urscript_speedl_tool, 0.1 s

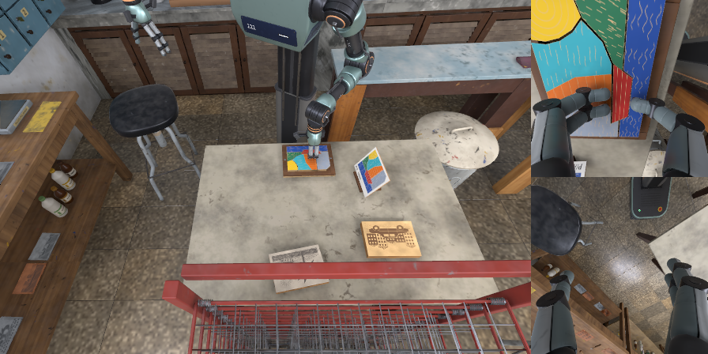R -450 542 968, 0 100 0, 85 0 -53, 126, tips 0 -75 146, 12 74 147, -12 74 147. L 158 940 762, 0 100 2, 0 -2 100, 25, tips 0 22 129, 12 -19 131, -12 -19 131. Base. Camera 968, -4 83 56, 100 5 0

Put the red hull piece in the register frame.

speedl(in_tool([0.000, 0.000, 0.000, 0.00, 0.00, 0.00]), a=5) # right
rq_move(0) # right
set_thumb([0.000, 0.000, 0.000]) # right
set_index([0.000, 0.000, 0.000]) # right
set_middle([0.000, 0.000, 0.000]) # right
speedl(in_tool([0.009, 0.004, -0.084, 0.00, 0.00, 0.00]), a=5) # left
rq_move(204) # left
set_thumb([0.000, 0.000, 0.000]) # left
set_index([0.000, -0.014, -0.001]) # left
set_middle([0.000, -0.016, 0.001]) # left
set_base([0.000, 0.000, 0.00])
